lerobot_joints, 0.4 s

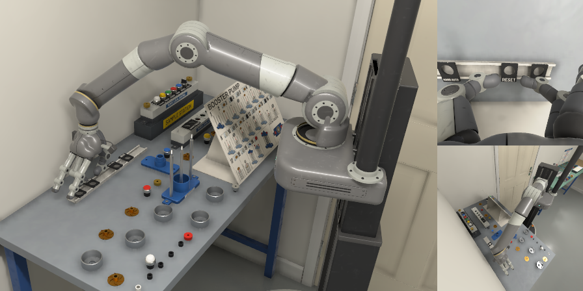R joints -2 66 -7 65 -3 57 -94, 756 -2 895, 2 5 -100, 32 95 5, 36, tips 0 -31 158, 30 124 157, 0 28 160, -30 125 157. Torso joints 892. Base. Camera 140 1292 1903, 13 -84 -53, -98 -19 6
{"j1.pos": -2.3, "j2.pos": 66.1, "j3.pos": -6.6, "j4.pos": 65.2, "j5.pos": -3.2, "j6.pos": 56.7, "j7.pos": -94.5, "grip.pos": 23, "thumb_x.pos": 0.0, "thumb_y.pos": -30.6, "thumb_z.pos": 158.2, "index_x.pos": 30.3, "index_y.pos": 124.2, "index_z.pos": 157.2, "middle_x.pos": 0.0, "middle_y.pos": 28.3, "middle_z.pos": 159.9, "ring_x.pos": -30.3, "ring_y.pos": 124.5, "ring_z.pos": 156.8, "t1.pos": 892.1, "forward.pos": 0.0, "left.pos": 0.0, "turn_left.pos": 0.0}

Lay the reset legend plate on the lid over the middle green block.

{"j1.pos": -2.1, "j2.pos": 67.9, "j3.pos": -6.3, "j4.pos": 64.4, "j5.pos": -2.9, "j6.pos": 55.4, "j7.pos": -94.1, "grip.pos": 23, "thumb_x.pos": 0.0, "thumb_y.pos": -30.5, "thumb_z.pos": 158.2, "index_x.pos": 30.3, "index_y.pos": 124.1, "index_z.pos": 157.3, "middle_x.pos": 0.0, "middle_y.pos": 28.3, "middle_z.pos": 159.8, "ring_x.pos": -30.3, "ring_y.pos": 124.6, "ring_z.pos": 156.7, "t1.pos": 892.1, "forward.pos": -0.1, "left.pos": 0.0, "turn_left.pos": 0.0}
